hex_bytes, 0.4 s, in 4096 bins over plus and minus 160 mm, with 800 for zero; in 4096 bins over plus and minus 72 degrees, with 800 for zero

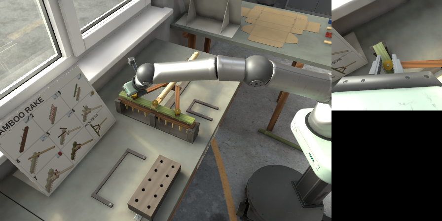R -146 744 828, -36 80 48, 80 0 60, 27. Camera 878, 0 72 69, 100 0 0

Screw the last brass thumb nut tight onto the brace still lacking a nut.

7048027438018007FFC0C
